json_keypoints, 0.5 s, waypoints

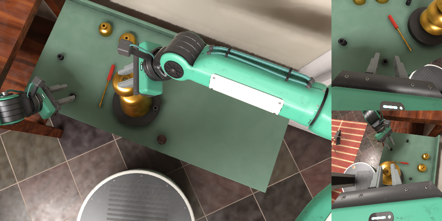R 542 14 358, -7 64 -77, 99 11 -1, 20. L 544 243 67, 43 -48 -77, -75 -66 0, 36. Base. Camera 368 -99 1081, 14 1 -99, 9 -100 1
{"right": {"points": [550.7, -62.6, 449.6, 521.9, 11.7, 357.7, 561.8, 16.0, 357.4]}, "left": {"points": [492.6, 300.3, 159.4, 522.6, 224.0, 67.4, 564.8, 261.0, 67.5]}, "base": [0.0, 0.0, 0.000]}

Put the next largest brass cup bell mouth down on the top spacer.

{"right": {"points": [550.4, -63.6, 383.2, 531.7, 11.9, 291.2, 551.6, 14.0, 291.1]}, "left": {"points": [492.5, 300.1, 153.9, 522.5, 223.8, 61.9, 564.7, 260.8, 62.1]}}
